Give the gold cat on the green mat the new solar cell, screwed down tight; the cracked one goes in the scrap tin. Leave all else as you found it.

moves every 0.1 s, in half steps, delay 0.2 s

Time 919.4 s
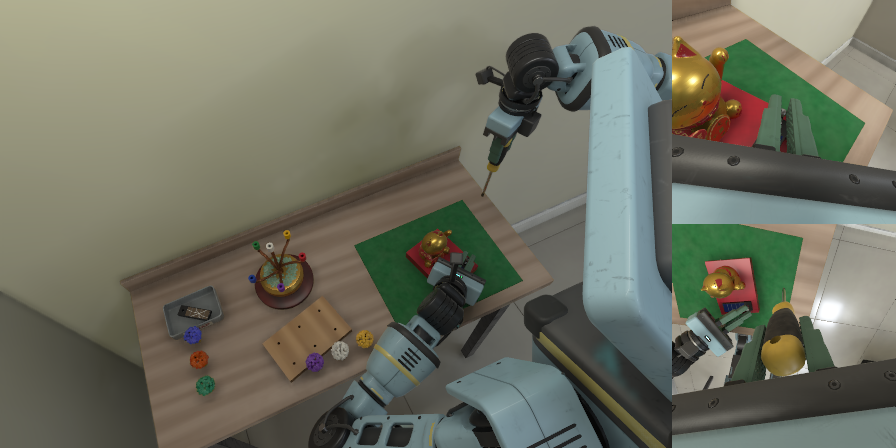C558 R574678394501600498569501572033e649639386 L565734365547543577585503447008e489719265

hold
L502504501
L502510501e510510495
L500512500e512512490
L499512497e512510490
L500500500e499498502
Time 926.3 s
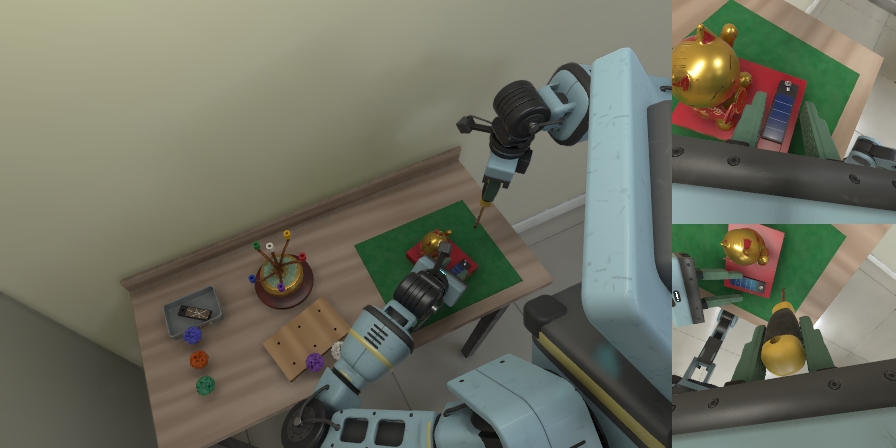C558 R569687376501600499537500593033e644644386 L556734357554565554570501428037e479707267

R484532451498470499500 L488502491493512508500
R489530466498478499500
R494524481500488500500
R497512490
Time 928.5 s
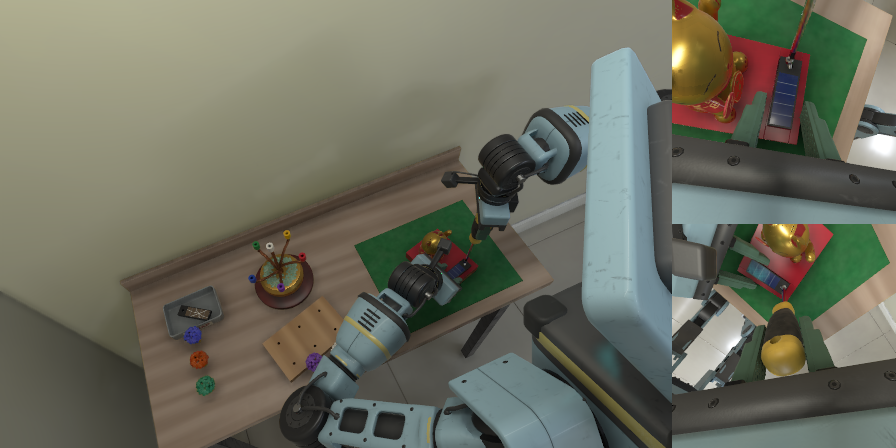C558 R565703365502600500510500599033e638653386 L555740356554573542561501421037e478705272

hold
hold
hold
hold
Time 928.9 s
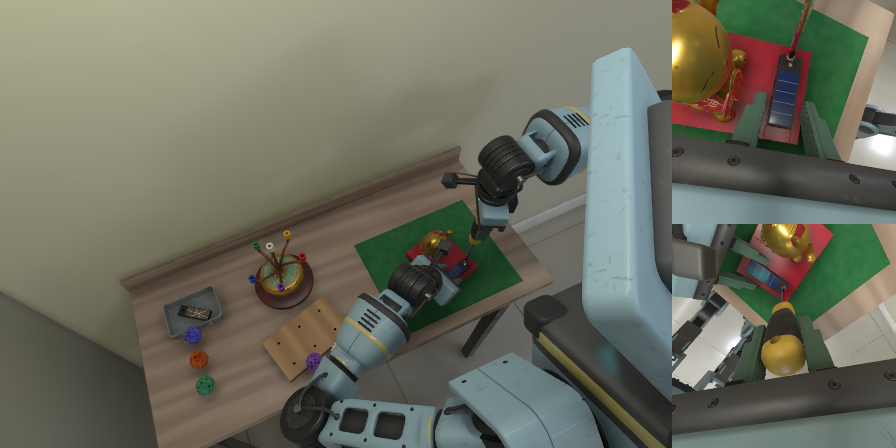C558 R565704365502600500510500599033e638653386 L555741356554573542561500421037e478705272

hold
R499502502
R499504502
R499504497
R500500496
R500500494
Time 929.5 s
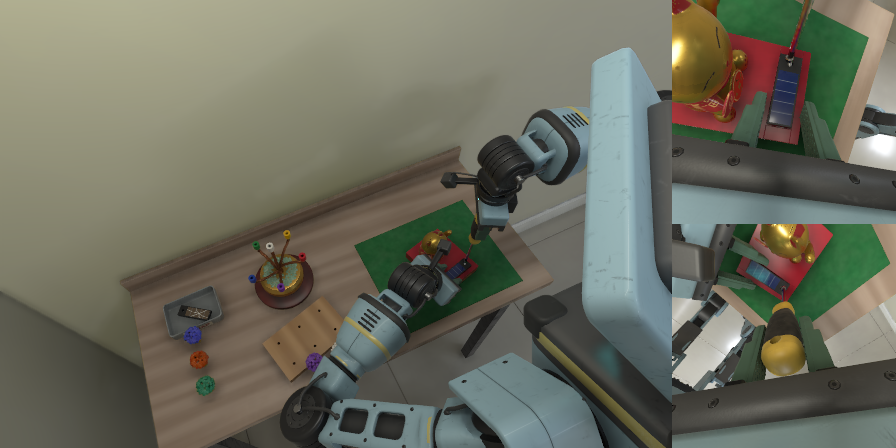C558 R565704365502600500510500599033e638653386 L555741356554573542561500421037e478705272

hold
R501496498
R500494500
R499500502
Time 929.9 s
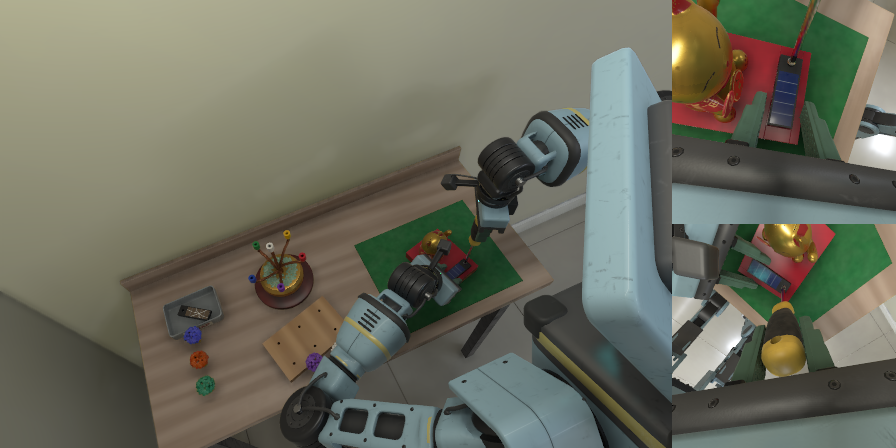C558 R565704364502600500510500599033e638653386 L555741356554573542561501421037e478705272

R499508502
R500508500
hold
R500504500
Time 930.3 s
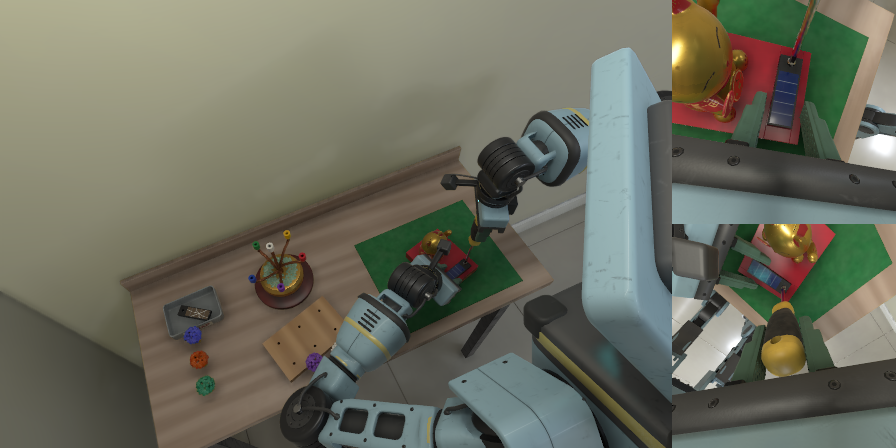C558 R565704364502600500510500599033e638653386 L555741356554573542561500421037e478705272

hold
L500500500500500500485
R499506502498500499500
R499508502498506499500
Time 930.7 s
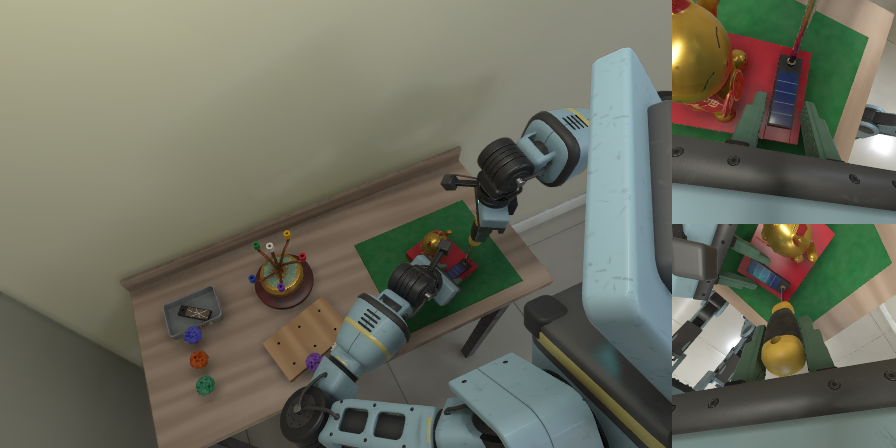C558 R565704364502600500510500599033e638653386 L555741356554573542561501421034e478705272

R500508500498536499500 L500502500500500500494
R501510498498570499500
R501510498498594499500
R499510497498606499500
